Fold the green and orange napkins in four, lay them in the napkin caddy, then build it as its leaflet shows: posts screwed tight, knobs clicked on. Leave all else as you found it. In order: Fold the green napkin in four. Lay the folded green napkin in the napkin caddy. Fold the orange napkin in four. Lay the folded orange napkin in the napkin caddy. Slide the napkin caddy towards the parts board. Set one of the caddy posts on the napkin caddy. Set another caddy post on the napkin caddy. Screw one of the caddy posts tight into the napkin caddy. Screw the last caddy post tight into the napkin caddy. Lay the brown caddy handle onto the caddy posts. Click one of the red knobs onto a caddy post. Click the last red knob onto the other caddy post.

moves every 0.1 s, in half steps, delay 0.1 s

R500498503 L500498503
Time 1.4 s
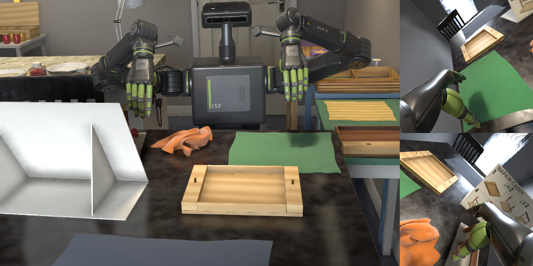C521 R458608588500600500494500400096t515488623i521606624m504606625r487607622l472604602e417601660 L561607608500600501506499600096t515512623i521394624m504394625r487393622l472396602e628591657

hold
Li501500500r500511501l500502501
Li502500500m501500500r500542494l502524507
Li502500500m502500500r502563467l506554496
Lr503550448l507561468
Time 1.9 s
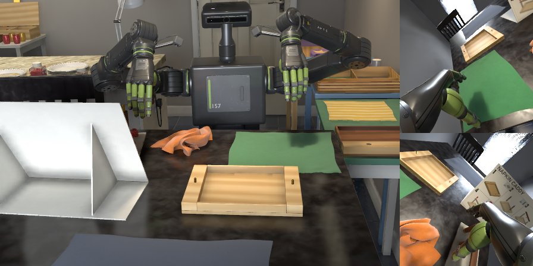C521 R458608588500600501494501400096t515488623i521606624m504606625r487607622l472604602e417601660 L561607608500600501506499600096t515512623i522395624m505394625r487424620l473411608e628591657

Ll505538455
Ll501511465
Ll500500486
Lr500499495l500499494
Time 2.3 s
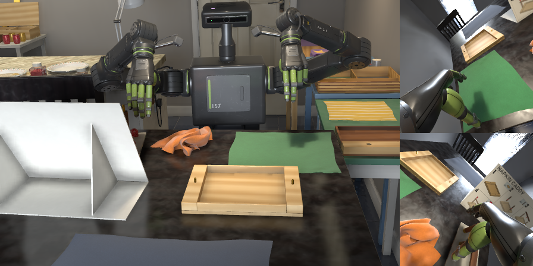C521 R458608588500600501494501400096t515488623i521606624m504606625r487607622l472604602e417601660 L561607608500600501506499600096t515512623i523394624m506394625r490460570l478462563e628591657

hold
Ri501500500r500489501l500498501 Lr500500498
Ri502500500m501500500r500458494l502476507 Lr500500499
Ri502500500m502500500r502437467l506446496
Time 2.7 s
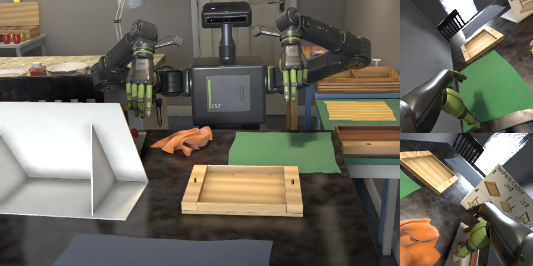C521 R458608588500600501494501400096t515488623i522605624m504606625r487589622l472597606e417601660 L561607608500600501506499600096t515512623i523394624m506394625r490460567l479461560e628591657

Rm502500500r503450448l507439468
Rl505462455
Rl501489465
Rl500500486
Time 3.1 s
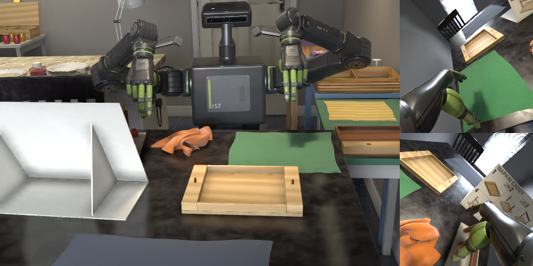C521 R458608588500600501494501400096t515488623i523606624m506606625r490540572l479537570e417601660 L561607608500600501506499600096t515512623i523394624m506394625r490460566l479461560e628591657

Rr500501495l501500495
R501494501l501501497 L501496501
R501488501r500500498l501500499e501490499 L501488501e500490500
R500476503r500500499l500501499e500478500 L500476503e500478500
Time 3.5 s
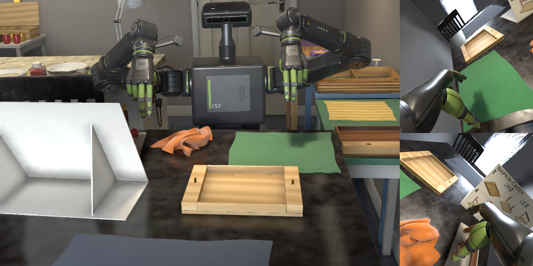C521 R458607588500600501494501400096t515488623i523606624m506606625r490540567l479538561e417600660 L561606608500600501506499600096t515512623i523394624m506394625r490460566l479461560e628590657

R500466503e499468501 L500466503e500468500
R500458503e500462500 L500458503e499462499
R500450503e503456497 L500450503e499456499
R501446501e504452499 L500446503e497452500
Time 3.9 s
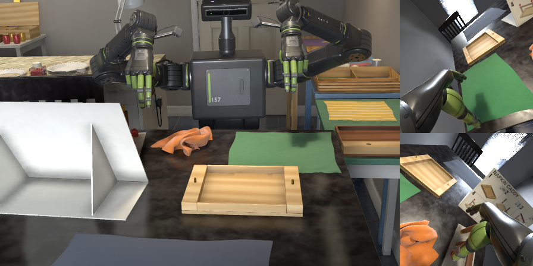C521 R458600588500600501494501400096t515488623i523606624m506606625r490540566l479539560e417594660 L561598608500600501506499600096t515512623i523394624m506394625r490460566l479461560e627584657

R501452501e503456500 L501452501e497456500
R500456503e500460500 L501458501e499460499
R499456501e500460500 L500458503e499460499
R499458501e500460500 L500458503e500460500
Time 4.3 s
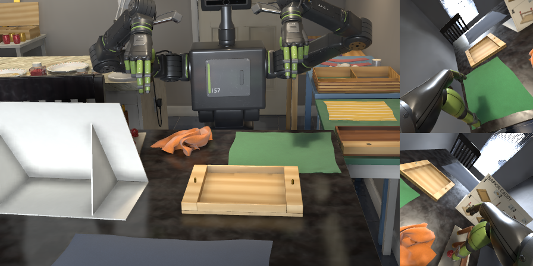C521 R458590588500600501494501400096t515488623i523606624m506606625r490540566l479539560e417584660 L561588608500600501506499600096t515512623i523394624m506394625r490460566l479461560e627575657

R500460503e500462500 L500458503e500462500
R500460503e500462500 L500460503e500462500
R500460503e500462500 L500460503e500462500
R500460503e500462500 L500462503e501462499
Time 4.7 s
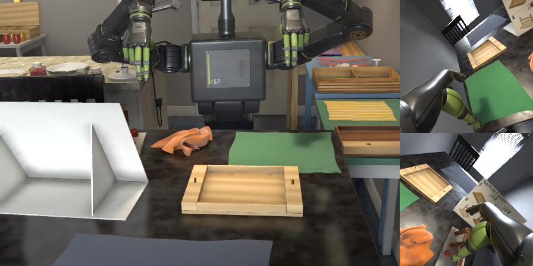C521 R458580588500600501494501400096t515488623i523606624m506606625r490540566l479539560e417574660 L561579608500600501506499600096t515512623i523394624m506394625r490460566l479461560e627564657

R500458503e501460499 L501458501e501460499
R500456503e501458499 L501456501e500458500
R501456501e501458499 L500456503e499460499
R501456501e501458499 L500456503e499460499
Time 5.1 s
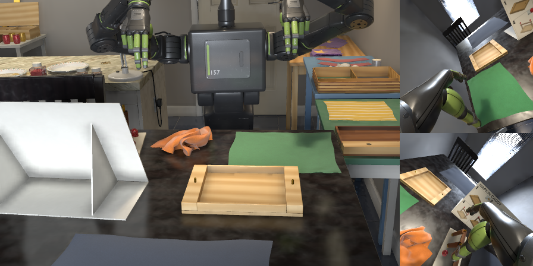C521 R458571588500600501494501400096t515488623i523606624m506606625r490540566l479539560e417565660 L561570608500600501506499600096t515512623i523394624m506394625r490460566l479461560e627555657

R500458503e501460499 L500458503e499460499
R500460503e500462500 L500460503e500462500
R500458503e501462499 L500460503e500462500
R501460504e501464499 L500460503e500462500
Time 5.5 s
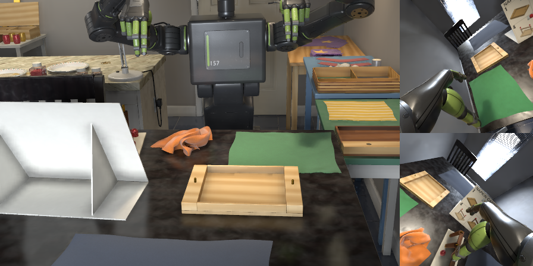C521 R458563588500600501494501400096t515488623i523606624m506606625r490540566l479539560e417556660 L561561608500600501506499600096t515512623i523394624m506394625r490460566l479461560e627546657

R501462504e501464499 L500462503e501464499
R500462503e499464499 L500462503e500464497
R500464503e497464500 L501466501e503464497
R500476503e497472500 L501476501e503470500
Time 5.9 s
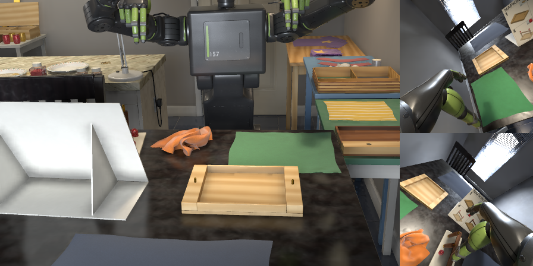C521 R458555588500600501494501400096t515488623i523606624m506606625r490540566l479539560e417550660 L561554608500600501506499600096t515512623i523394624m506394625r490460566l479461560e627540657

R500488503e499486499 L500486503e503484500
hold
hold
hold
B502504498
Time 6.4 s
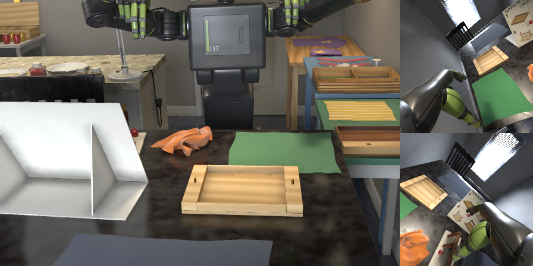C521 R458554588500600501494501400096t515488623i523606624m506606625r490540566l479539560e416546660 L561552608500600501506499600096t515512623i523394624m506394625r490460566l479461560e628536657

B509514492
B517527484
R513498493 B523537478
B526541476
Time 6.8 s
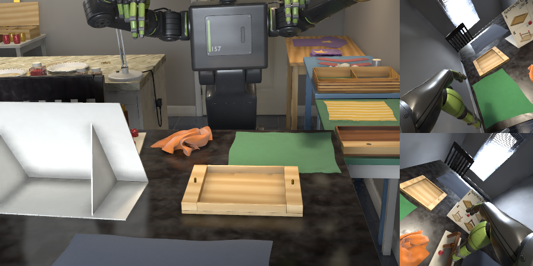C521 R459553586501600500490500400096t515488623i523606624m506606625r490540566l479539560e424546657 L563551602501600500510500600096t515512623i523394624m506394625r490460566l479461560e635536646

L510502496 B524537478
B517527484
B507513493
hold
